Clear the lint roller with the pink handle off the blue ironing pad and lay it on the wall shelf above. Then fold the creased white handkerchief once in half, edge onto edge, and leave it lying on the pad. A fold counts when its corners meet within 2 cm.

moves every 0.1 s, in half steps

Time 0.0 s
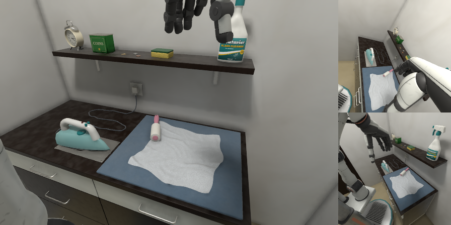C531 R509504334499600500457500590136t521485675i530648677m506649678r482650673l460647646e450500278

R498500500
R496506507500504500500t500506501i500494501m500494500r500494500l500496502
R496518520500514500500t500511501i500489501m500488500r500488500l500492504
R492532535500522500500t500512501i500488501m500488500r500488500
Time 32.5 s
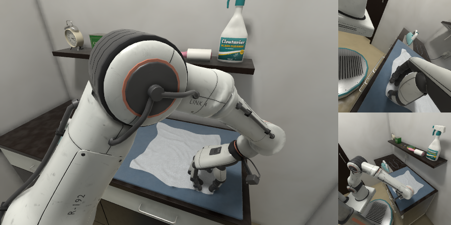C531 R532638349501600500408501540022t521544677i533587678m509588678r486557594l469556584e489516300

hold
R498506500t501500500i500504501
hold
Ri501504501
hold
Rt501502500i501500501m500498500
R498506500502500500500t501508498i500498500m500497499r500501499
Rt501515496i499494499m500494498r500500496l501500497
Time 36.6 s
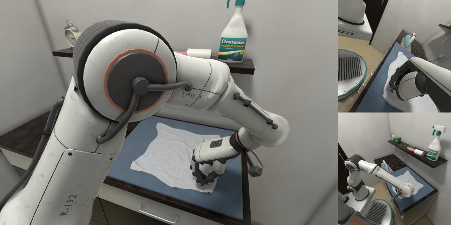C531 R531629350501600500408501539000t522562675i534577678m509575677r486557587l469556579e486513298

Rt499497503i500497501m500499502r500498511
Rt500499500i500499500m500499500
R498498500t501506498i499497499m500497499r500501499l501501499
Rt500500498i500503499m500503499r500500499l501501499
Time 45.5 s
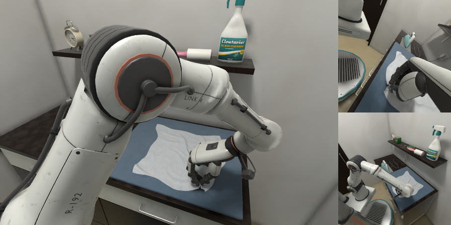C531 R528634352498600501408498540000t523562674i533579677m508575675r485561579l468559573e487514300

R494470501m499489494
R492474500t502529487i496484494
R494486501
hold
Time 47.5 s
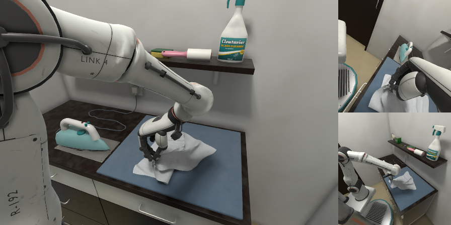C531 R483618366500600499407500538000t523563674i533579678m508574675r485561579l468559573e457502291

R429542516
R442536512
R459526508
R477514503
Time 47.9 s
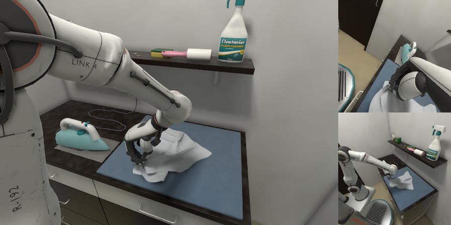C531 R470625369500600499407501537000t523563674i533579678m508574675r485561579l468559573e455502292

hold
hold
hold
hold
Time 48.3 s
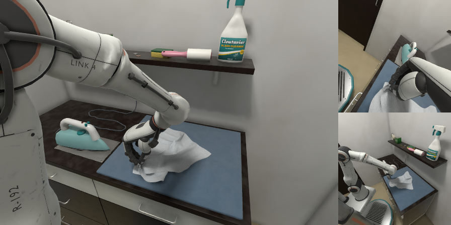C531 R469626369500600500407500537000t523563674i533579678m508574675r485561579l468559573e455502292

R500500500500498500500
R500502498
hold
hold
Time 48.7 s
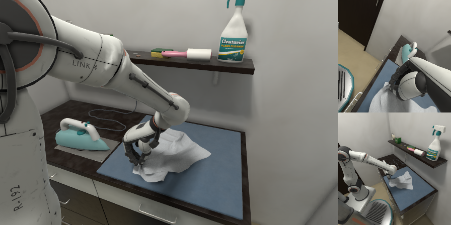C531 R469626369500600500407500537000t523563674i533579678m508574675r485561579l468559573e456502293

R500498500
hold
R498500502
R481506504
R463512509
R452516512
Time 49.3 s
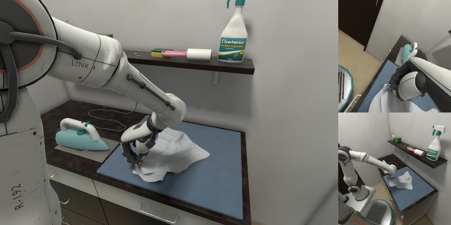C531 R465628370500600500407500536000t523563674i533579678m508574675r485561579l468559573e455502293

R450518516
R458520514
R467522509
R476524505
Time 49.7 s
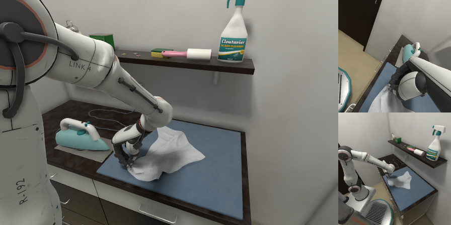C531 R457632373501600500407501536000t523563674i533579678m508574675r485561579l468559573e454503295

R481522504
R489512502
hold
hold
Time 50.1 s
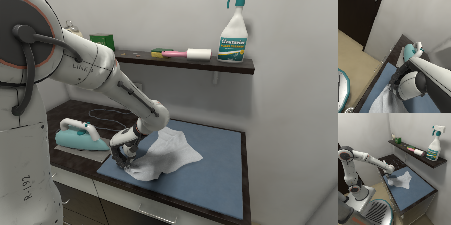C531 R454636374500600500407500536000t523563674i533579678m508574675r485561579l468559573e454503297

hold
hold
R496500501t502526488i497484494m500490495r500500501
R491500504t501512495i499491497m500497498r500499502l501498505
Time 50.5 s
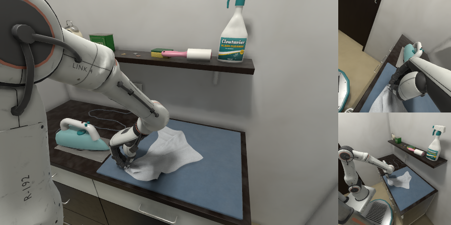C531 R453636374500600500407500536000t523563674i533579678m508574675r485561580l469559573e454503297

R487500503t499490501i500504500m501509502r500498507l502497510
R489494504t498489502i500502500m500507502r500497508l501498507
R494476501t498482503i500508501m501513503
R500458500t499483502i501512501m500513502r500500503l500500503
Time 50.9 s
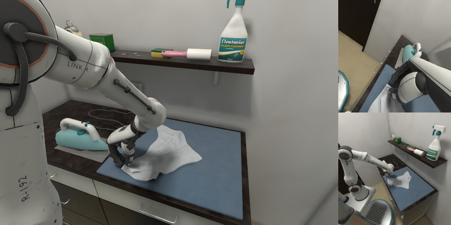C531 R451632375500600500407500536015t521548677i533584678m509585678r486558588l469556581e453503296

R508448502t500489500m500510500r500500503
R520446504500504502500t500501500i500500499m500499500r500500503
R545452510500512502500t500499500i500502500m500501500r500500503l501500502
R568460515498518500500t500493500i500507500m500507500r500500502
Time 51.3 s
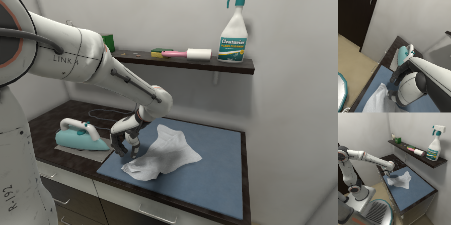C531 R458621376500600501409499542027t521543677i534591678m509591678r486558592l469556584e451501290

R588468521498522500500t500488500i500512500m500512500r500499502
R595474522500524500500i500508500m500508500
R599478523500524500500r500499501
R601480524498524498500
